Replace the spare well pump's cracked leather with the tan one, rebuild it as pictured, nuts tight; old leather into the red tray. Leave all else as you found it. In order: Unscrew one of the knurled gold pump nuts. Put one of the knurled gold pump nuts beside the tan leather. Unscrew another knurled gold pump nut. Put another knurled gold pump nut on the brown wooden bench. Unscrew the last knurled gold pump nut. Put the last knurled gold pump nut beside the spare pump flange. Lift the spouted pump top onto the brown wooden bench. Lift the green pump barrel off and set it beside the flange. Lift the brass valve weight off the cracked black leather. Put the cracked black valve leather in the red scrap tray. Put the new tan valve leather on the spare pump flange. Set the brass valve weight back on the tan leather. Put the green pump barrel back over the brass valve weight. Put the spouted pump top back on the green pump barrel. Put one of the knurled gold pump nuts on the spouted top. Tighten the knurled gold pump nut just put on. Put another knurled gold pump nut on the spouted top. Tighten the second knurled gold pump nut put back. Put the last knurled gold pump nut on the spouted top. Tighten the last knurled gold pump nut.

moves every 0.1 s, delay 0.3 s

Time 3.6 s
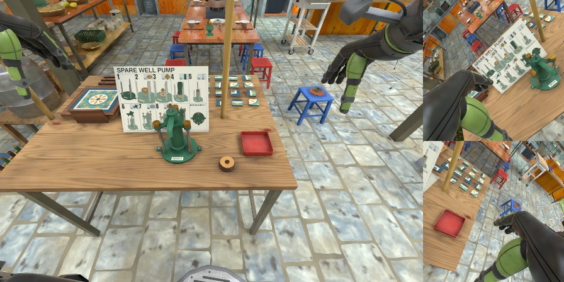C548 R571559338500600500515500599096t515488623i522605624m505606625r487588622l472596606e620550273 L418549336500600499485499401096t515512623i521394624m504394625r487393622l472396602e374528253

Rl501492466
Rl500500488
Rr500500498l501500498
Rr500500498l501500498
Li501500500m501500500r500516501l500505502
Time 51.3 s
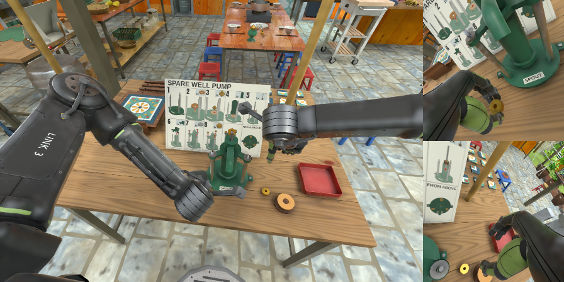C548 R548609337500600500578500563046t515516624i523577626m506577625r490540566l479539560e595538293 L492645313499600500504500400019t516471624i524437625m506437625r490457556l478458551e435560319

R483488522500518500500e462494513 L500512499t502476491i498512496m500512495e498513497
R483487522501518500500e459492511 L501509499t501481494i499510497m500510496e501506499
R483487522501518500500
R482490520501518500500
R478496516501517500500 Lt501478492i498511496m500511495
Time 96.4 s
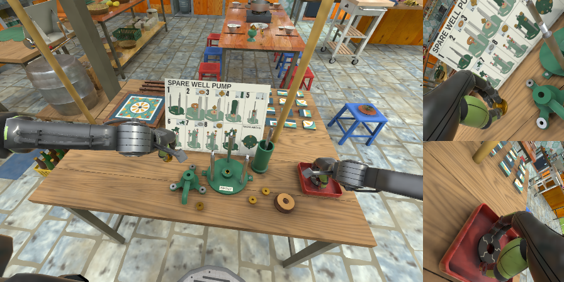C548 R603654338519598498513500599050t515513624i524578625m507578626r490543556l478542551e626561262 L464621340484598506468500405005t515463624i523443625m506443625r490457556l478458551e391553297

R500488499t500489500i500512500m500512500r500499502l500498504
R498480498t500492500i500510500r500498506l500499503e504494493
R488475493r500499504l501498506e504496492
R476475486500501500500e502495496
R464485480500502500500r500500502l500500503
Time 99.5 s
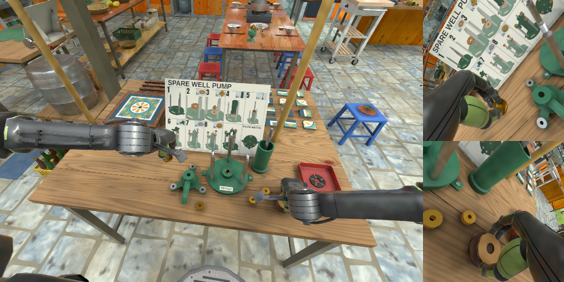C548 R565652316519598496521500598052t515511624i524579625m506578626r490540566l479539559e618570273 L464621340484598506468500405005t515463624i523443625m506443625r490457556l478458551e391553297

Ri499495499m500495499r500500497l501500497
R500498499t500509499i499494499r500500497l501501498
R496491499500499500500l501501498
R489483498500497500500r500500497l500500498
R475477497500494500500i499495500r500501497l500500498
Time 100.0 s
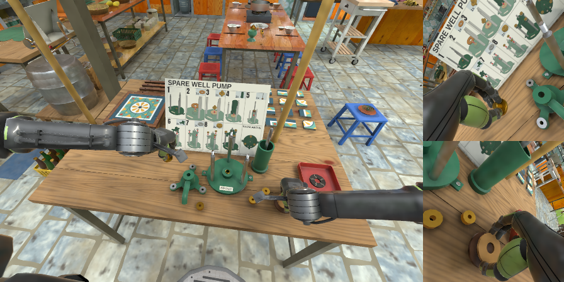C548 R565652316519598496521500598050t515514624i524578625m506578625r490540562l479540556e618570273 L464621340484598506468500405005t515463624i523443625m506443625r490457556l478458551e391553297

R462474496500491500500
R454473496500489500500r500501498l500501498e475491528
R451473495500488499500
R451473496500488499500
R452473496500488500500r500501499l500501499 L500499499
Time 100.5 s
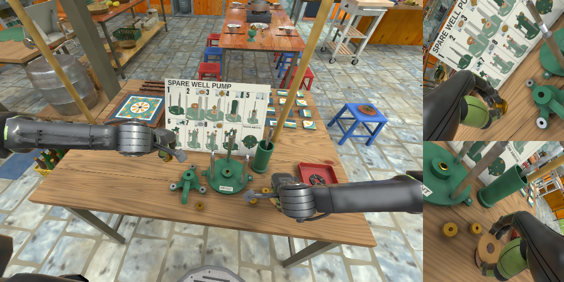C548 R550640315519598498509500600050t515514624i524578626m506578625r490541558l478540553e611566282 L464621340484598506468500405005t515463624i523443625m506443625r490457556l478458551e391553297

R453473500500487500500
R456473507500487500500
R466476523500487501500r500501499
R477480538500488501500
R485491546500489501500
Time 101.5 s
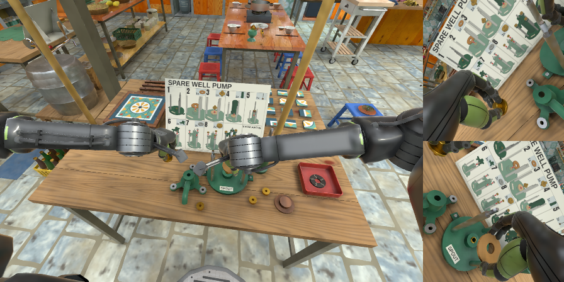C548 R515626336519598506468501595050t515514624i524578626m506578625r490543556l478542551e589558298 L464621340484598506468500405005t515463624i523443625m506443625r490457556l478458551e391553297

R502530510
R502522506
R502511503
hold
hold
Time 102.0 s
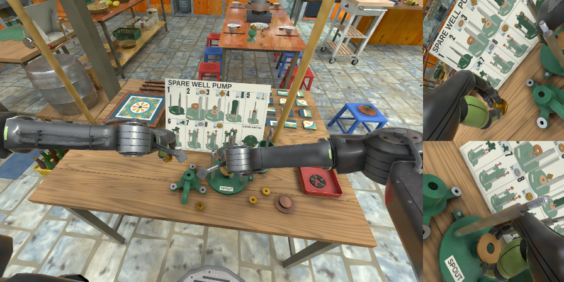C548 R515645343518598506467500595050t515514624i524578626m506578625r490543556l478542551e585569298 L464621340484599506468500405005t515463624i523443625m506443625r490457556l478458551e391553297

hold
hold
hold
R502500499
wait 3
R501500499
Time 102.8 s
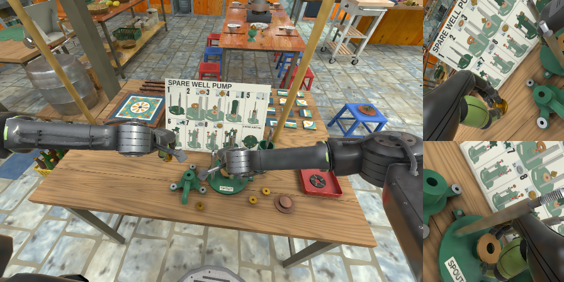C548 R516646344518598506468500595050t515514624i524578626m506578625r490543556l478542551e585570298 L464621340484599506468500405005t515463624i523443625m506443625r490457556l478458551e391553297

R501502500
R501504500
R500504499
R500503499
R500502499
R501501499
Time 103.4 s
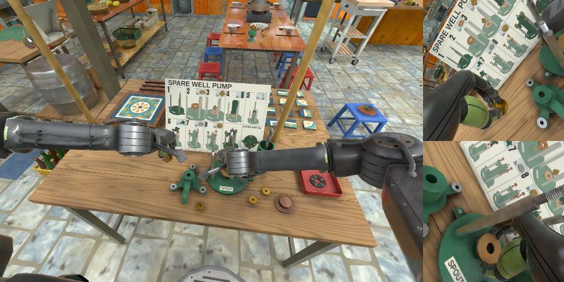C548 R516648344518598506468500595050t515514624i524578626m506578625r490543556l478542551e585571298 L464621340484599506468500405005t515463624i523443625m506443625r490457556l478458551e391553297

R501501499
R501500499
hold
hold
Rt500505500i500498500m500498500
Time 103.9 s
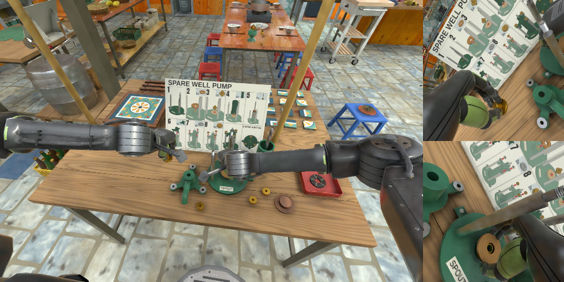C548 R516649344518598506468500595050t515514624i524578626m506578625r490543556l478542551e584571298 L464621340484599506468500405005t515463624i523443625m506443625r490457556l478458551e391553297

R501497499t499500500i500499500m500499500
Rt500498500i500502500m500502500
R501496499t500496500i500504500m500504500
R500489497t501490500i500512500m500512500r500499502l500499501
R500479495t500489500i500512500m500512500r500497503l500500503
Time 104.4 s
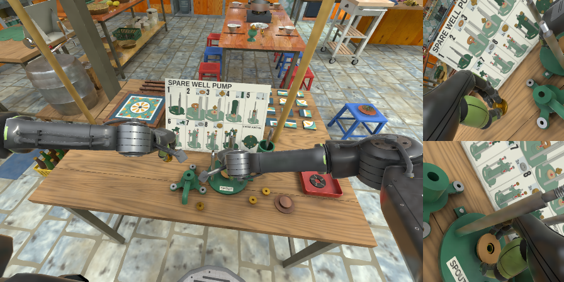C548 R516649344518598506468500595052t515512624i524579626m506579625r490543556l478542551e585571298 L464621340484599506468500405005t515463624i523443625m506443625r490457556l478458551e391553297

R501467490t500493500r500498506l500499504
R502457486r500499504
R502452482r500500503l501498505
R502451482500501500500r500500502l501498503
R505454490500505502500r500500502l501499503
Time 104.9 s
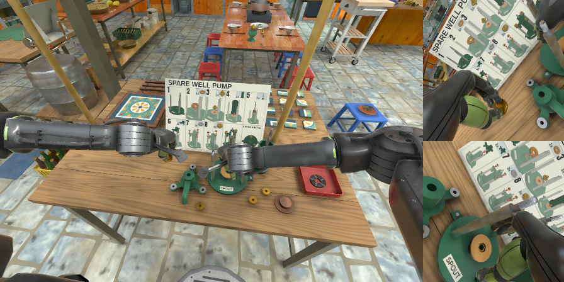C548 R516636340518598507468500595075t515502624i524592626m506592625r490540561l478541555e588563298 L464621340484599506468500405005t515463624i523443625m506443625r490457556l478458551e391553297

R509460499501510504500r500500502 L503498498500501500500
R512470508501514506500r500500502l500500502 L516493493500502500500
R513477514501516508500r500500502l500500501 L530488488500504500500
R514481517501516508500 L540484484500505501500t502487496i499507498
R514482516502516508500 L545483481500506501500e533492526
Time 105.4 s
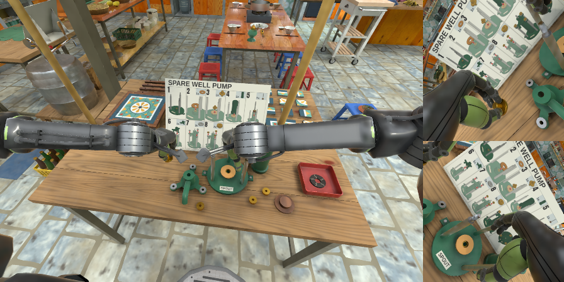C548 R518615337514599506477497597075t515502624i524592626m506592625r490540564l479539559e592553297 L465621340484599506467500406005t515463624i523443625m506443625r490457556l478458551e391553297

R514481516502517507500 L546482480500506500500e537489525
R513481515502517507500 L545482481500506500500e539489523
R513482515502516508500 L546484484500506500500e543490522
R515484514502516508500 L547488489500506500500e546492519
R519489511502517507500 L547499500500506500500
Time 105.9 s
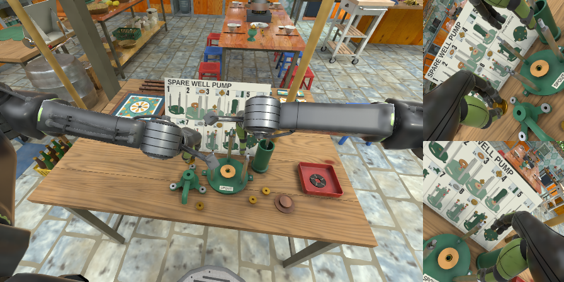C548 R525604347501600506512494599075t515502624i524592626m506592625r490540566l479539560e595550294 L489611330484598508457500410005t515463624i524443625m506443625r490457556l478458551e410548311

R523495506502517507500 L544510511500506500500
R526497503502516508500 L534522517500505500500
R527499502502516508500 L523534519500503499500
R527499502502516507500e508504494 L512542518e513526503
R526500502501516507500e513506491 L505545517e509525501
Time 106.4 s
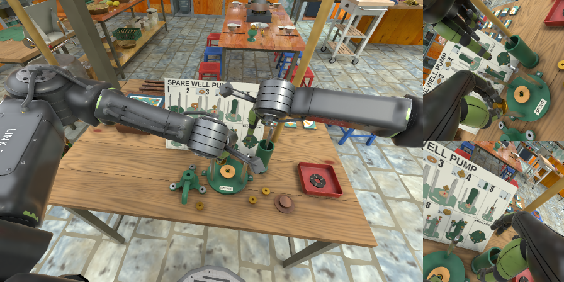C548 R536599353488599511542495591075t515502624i524592626m506592625r490540566l479539560e601551291 L512614332484598509447499415005t515463624i524443625m506443625r490457556l478458551e431550319

R524510502501515507500 L502540514
R521522501501512505500 L502533511
R513532500501507503500 L501525508
R505537499501503501500 L500518506
R501533498 L499510503
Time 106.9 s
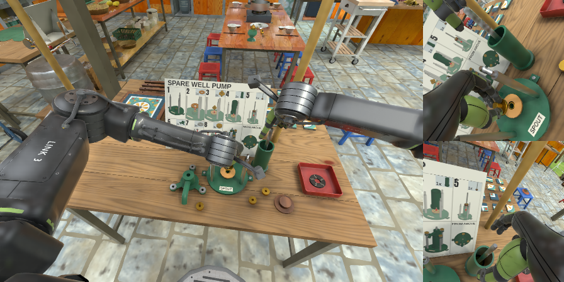C548 R549605355480596518565500576075t515502624i524592626m506592625r490540566l479539560e608556285 L516636340485599509447499415005t515463624i524443625m506443625r490457556l478458551e437563319

R500524498
R499512498
hold
R499499499 Lt500487495m500506498
hold
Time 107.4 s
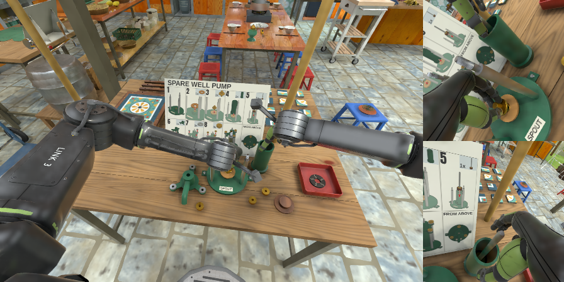C548 R550620354480596519567500574075t515502624i524592626m506592625r490540566l479539560e608563285 L517641342485599509447500415005t515463624i524443625m506443625r490457556l478458551e437567319

hold
hold
R498498499
L498498499
hold
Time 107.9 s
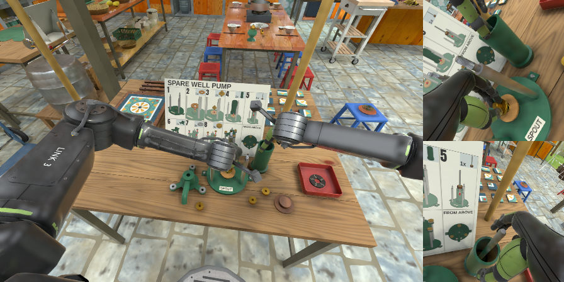C548 R550620354480596519567500574075t515502624i524592626m506592625r490540566l479539560e608563285 L517641342485599509447500415005t515463624i524443625m506442626r490457556l478458551e437567319

hold
L499499499
hold
L500500500
L501502501
L501503501
L500504501
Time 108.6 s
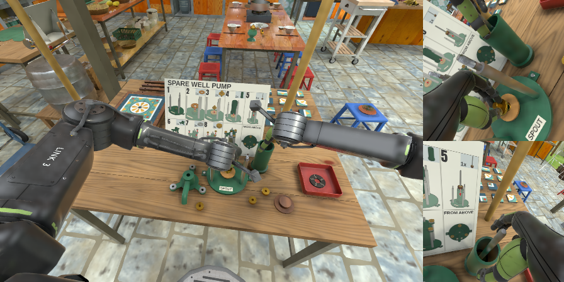C548 R550619354480596519567500574075t515502624i524592626m506592625r490540566l479539560e608563285 L516641342485599509447500415005t515463624i524443625m506442626r490457556l478458551e437566319

L500504500
L500505499
L499505498
L499504499
L499503499
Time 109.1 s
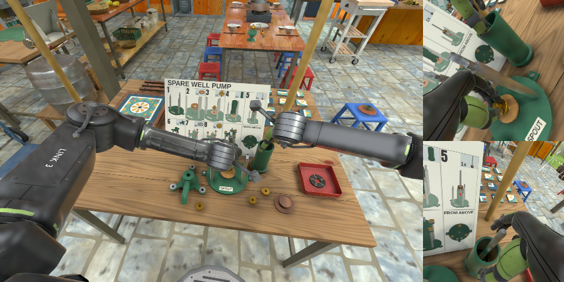C548 R550619354480596519567500574075t515502624i524592626m506592625r490540566l479539560e608563285 L517644343485599509447500415005t515463624i524443625m506442626r490457556l478458551e438568319

L499502499t501488496i499508497m499507496
hold
hold
R499500499t500501500m500499500
R499505500t500505500i500496500m500495500
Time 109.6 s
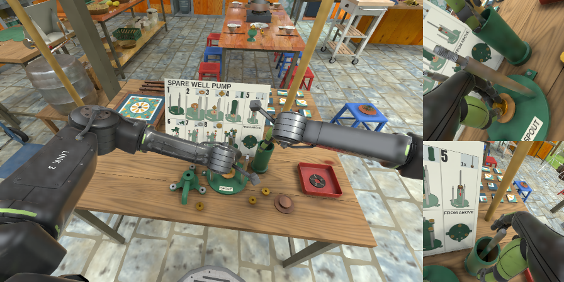C548 R550619354480596519567500574075t515502624i524592626m506592625r490540566l479539560e608563285 L517646343485599509447500415005t515463624i524443625m506443625r490457556l478458551e438570318

R499511500
R500513500t500505500m500495500
R500511500500500500500t500505500i500496500m500495500
R499507499i500496500m500495500
R499504499t500504500m500495500
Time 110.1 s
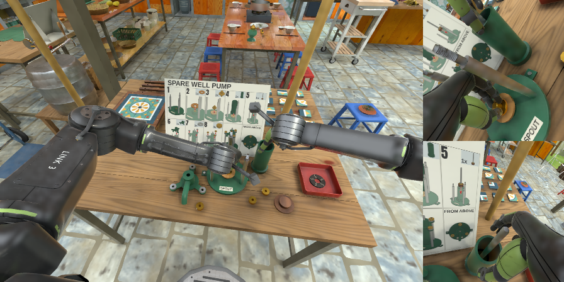C548 R550623355479596519567500574067t515506624i524589626m506588625r490540566l479539560e607565285 L517646343485599509447500415004t515463624i525444625m505443625r490457556l478458551e438570318

Rt500504500i500496500m500495500
Rt500504500i500496500m500495500
R499499499t500504500i500496500m501500500
Rt500499500i500495500
Ri500495500
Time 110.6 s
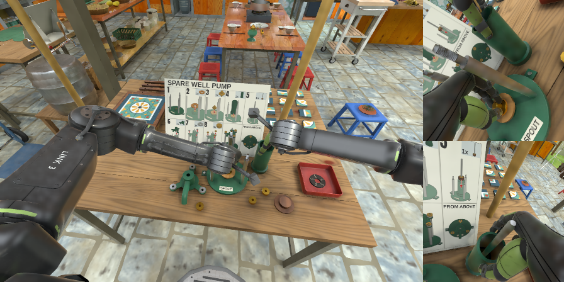C548 R550626355479596519567500574055t515512624i524583626m506581626r490540566l479539560e607567285 L517646343485599509447500415004t515463624i525444625m505443625r490457556l478458551e438570318

Rt500507499i500497499m500495499
Rt501524496i499489498m499488497r500501498l500500498
Rt503539490i498482497m499481495r500500497l501500497
Rt504542487i498479496m499479494
Rt504542487i498477496m499477494r500500497l501501497
Ri498477495m500477493r500500497 Lt501494498i499503499m500503499
Rl500500498 Lt500499500i500501500m500501500
Rt504542486r500500497l500500498 L500498499t500502500i500498500m500498500
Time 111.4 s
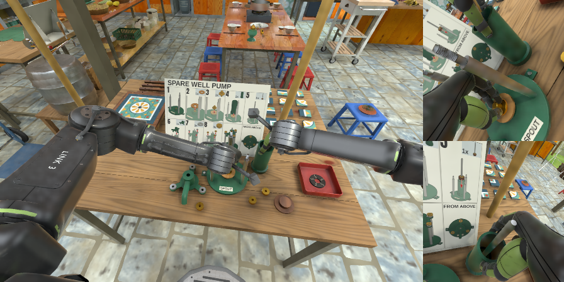C548 R550626355479596519567500574050t515515624i524579625m506580625r491540563l479539557e607567285 L517646343485599509447500415004t515463624i525444625m505443625r490457556l478458551e438570318

L499497499t500504500i500496500m500496500
Rr500501497l500501498 L499492499t500511500i501489500m500489500r500501502l500501501e501494501
L498485498t500523500i499476500m500477500r500502506l501503503e500488502
R498494499500502500500 L498474494t500522500i499477500m500478500r500501504l500501504
R495486498500505500500r499501499l500501498 L496463488i499485500r500503504l500501503
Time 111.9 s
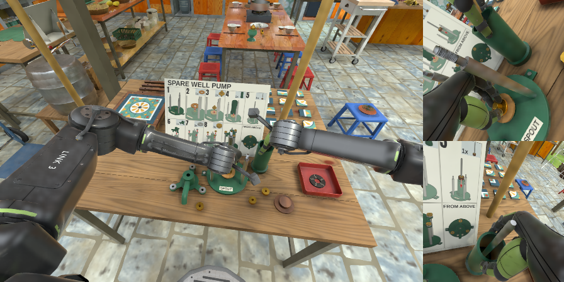C548 R550626355479596519567500574049t515515624i525579625m507580625r491540559l479540554e607567285 L517645343485599509447500415011t515466624i525441625m506440625r490457556l478458551e438569318

R491480497501510499500 L495455485m501495500r500501505l500501505
R487478497501515499500 L494452483i500499500e492470501
R485477495501518500500r500501499 L487455485499501500500l501500504
R485479495500519500500 L475462493499503499500r500500502l501500502
R486480496500519499500e473492517 L464475504498504498500
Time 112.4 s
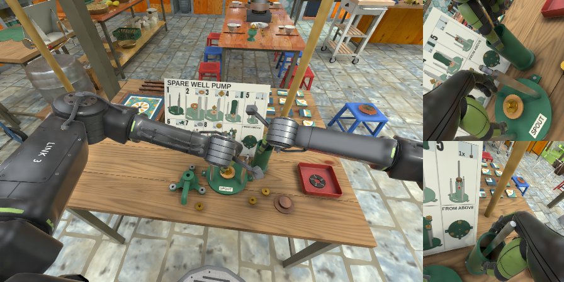C548 R548623354482596520575500566049t514515624i525579625m507580625r490542557l478541551e602566288 L515628338486599509447500415058t515489624i524417625m506417625r490460563l478461557e434557319

R485483496500519499500e470483518 L456489513497505497500r500500501
R485483497501519499500e470475517 L452501515497506497500
R486483496500519499500t507543486r500501500e470475515 L453510512497507497500
R485482494500519500500e469479513 L461521504497507496500
R482483492500519500500e467482511 L472535494496506496500
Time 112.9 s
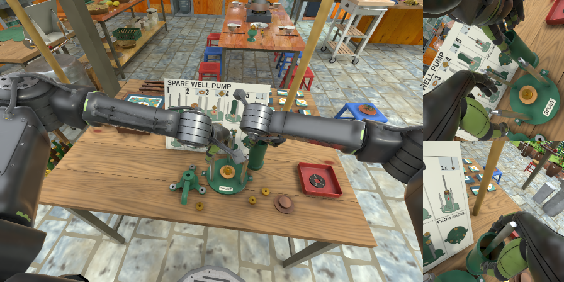C548 R541615352490596526593500536049t514515624i525579625m507580625r490542556l478541551e588560297 L499615339490599507441500419058t515490624i524417625m507417626r490460566l479461560e411550311

R473486489500515500500e463482510 L482541488497506497500
R461492483500508500500e459490509 L486541487498505497500
R457497480 L489533488498504497500
R462503482 L491525490498503498500
R475509487 L495515493499502499500
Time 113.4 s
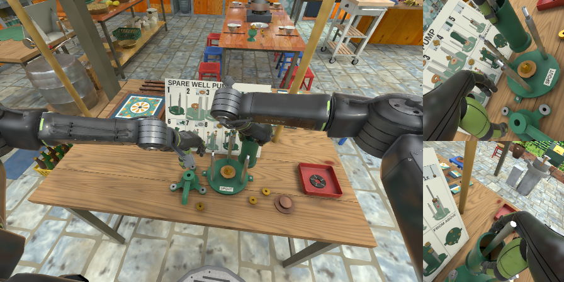C548 R530609349499596527600500506049t515515624i525579625m507579625r490543556l478541551e570551303 L483631338497600502432499427058t515490624i524417625m507417626r490460566l479461560e396559301

R490513493500500500500 L499506497
R500511498
R503504499
hold
L500498498
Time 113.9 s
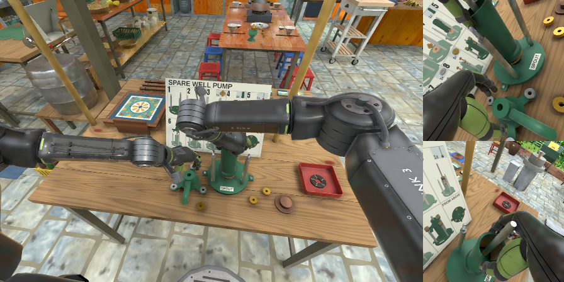C548 R516615343499596527600500505049t516514625i525579625m507579625r490543556l478541551e561555305 L480641335500600500429500430058t515490624i524417625m507417626r490460566l479461560e395563299

hold
R500495498
hold
R502495498 L502499499
hold
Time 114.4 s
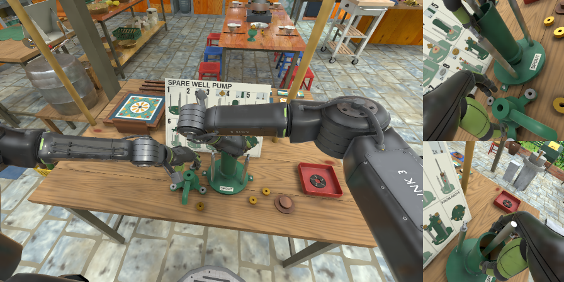C548 R516616343499596527600500505049t516514625i525579625m507579625r490543556l478541551e561555304 L480640335500600500429500430058t515490624i524417625m507417626r490460566l479461560e395563299

L502498498
hold
hold
hold
R501498498
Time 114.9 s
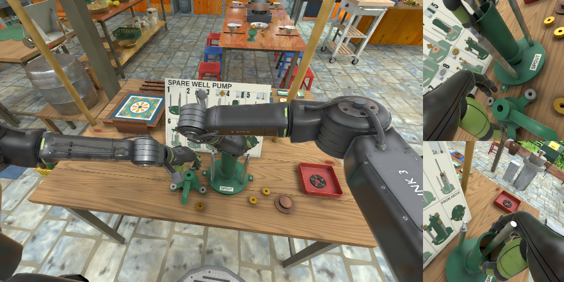C548 R516616343499596527600500505049t516514625i525579625m507579625r490543556l478541551e561555304 L481640335500600500429500430058t515490624i524417625m507417626r490460566l479461560e395563299

R502500499e500496500
R503501499500500501500e500495501
R503500499e499494500
R502501499e499496500
R502500499e497493500
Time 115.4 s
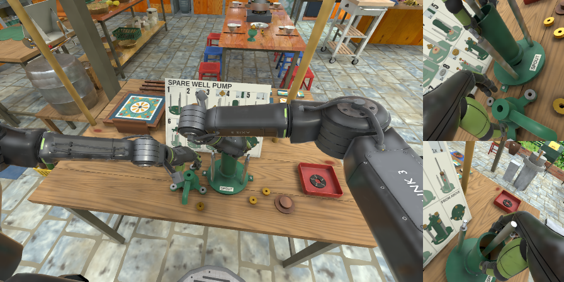C548 R516617343499596527600500505049t516514625i525579625m507579625r490543556l478541551e561555304 L481640335500600500429500430058t515490624i524417625m507417626r490460566l479461560e395563299

R501500498500500501500e499494500
R501499498
R501499498
hold
R501496498t503543486i496477495m499479494
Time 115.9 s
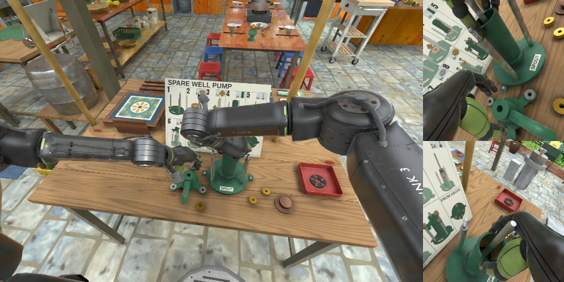C548 R516620343497596527600501505049t516515625i525579625m507579625r490543556l478541551e561553305 L481641335500600500429500430058t515490624i524417625m507417626r490460566l479461560e395563299

hold
hold
hold
hold
hold
R500497498 L500505498t500495500i500505500m500505500
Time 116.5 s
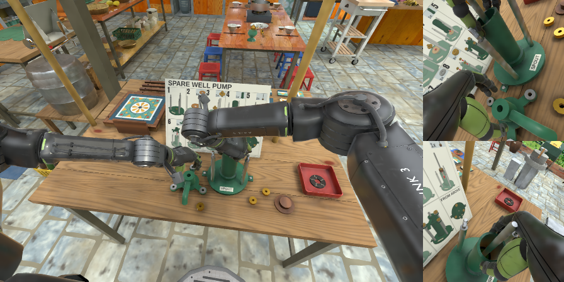C548 R517620343497596527600501505049t515515624i523579625m505579625r490543556l478541551e561553304 L481641335500600500429500430058t515490624i524417625m507417626r490460566l479461560e395563299

L500511498501501500500
L500512498t500495500i500505500m500505500
L501509499t500496500i500505500m500506500
L501507499t500496500i500505500m500506500
L501504499t500496500i500505500m500506500
L501501498t500496500i500505500m500506500
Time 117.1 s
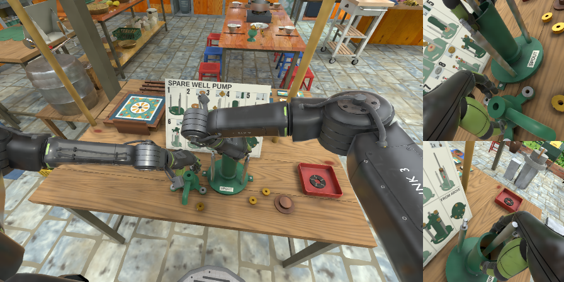C548 R516620343497596527600501505049t515515624i523579625m505579625r490543556l478541551e561553305 L480646335500600500428500430047t515485624i524423625m506423626r490460566l479461560e395566299

Lt500496500i500505500m500506500
Lt500496500i500505500m500501499
Lt500496500i500505500m500500499
Lt500493499i499503499m500506498
Lt502480495i498509497m499513496r500500498l500499498
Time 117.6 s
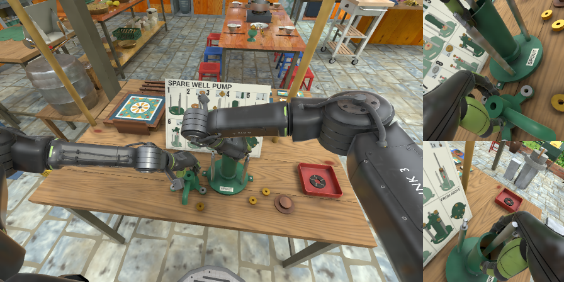C548 R516620343497596527600501505049t515515624i523579625m505579625r490543556l478541551e560553304 L480647335500600501428500430036t515480624i524429625m506429626r490460566l479461560e396567299

Lt502475492i498512496m499516495r500500497l501500497
Rt503543485m501478493
Lt502475493i499513497m500515495r500500497l501500497
Lt502476493r500500497
Ll500500498
Li498512497r500500497l500500498
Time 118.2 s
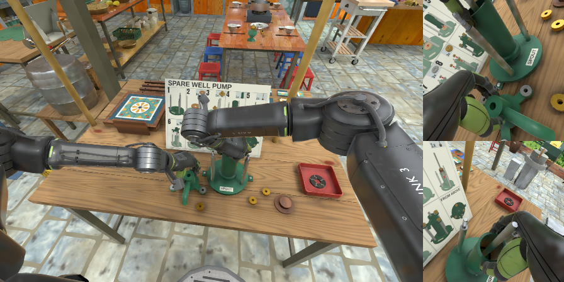C548 R516620343497596527600501505049t514515624i523579625m506579625r490543556l478541551e560553304 L480647335500600500428500430032t515477624i524431625m506429625r490460563l479461557e396567299

hold
Lr500499497l500499498
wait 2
R501499499t501523496i499488499m500489498 Lr499499499l500499499
Rt499500500i500499500m500499500 Lt502472491i498514496m500516494
R501498498t500499500i500501500m500501500 L500497499t502468489i498516495m499518493l500499499
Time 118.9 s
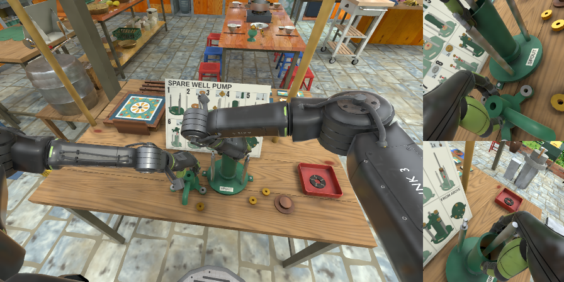C548 R516620343497596527600501505049t514515624i523579625m507579625r490543556l478541551e560553304 L480647335500600501428500430032t515477624i524431625m506430625r491459558l479460553e396567299

R500496498 L500496499t503465487i497518495m499520493r500499499l500499499
R500488498t500501500 L501494499
R500477498t502513499i499494500m500494499r500497509l501498508e499480499 L501492499i497517495m500519493r500499499
R501464499t503528495i499486498m499487497r500498507l501498506e500467497 L501490499r500498499
R502454499t504540487i499480496m499481494r500499503l500499503e498455494 L502486499
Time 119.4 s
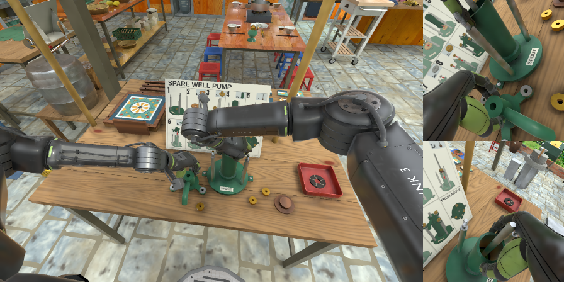C548 R516618343497596527600501505054t514512624i524581625m506582626r490543556l478541551e561552304 L480647335500600500428500430031t516477624i524432625m505431625r490458556l478458551e395567299

R505451496500498500500t500493501i501502500m500502501r500500504l500500503e500449490 L502479499
R509455491499495499500t499479504r500500502l500500502e505450486 L503469499
R516478481497490499500t498470506i501512502l500500502e515465487 L504460499499500500500
R522502473496485498500t499488502r500500501l500500501e524483491 L506453500498500499500
R523517472496483497500t500497500 L508451501498500499500
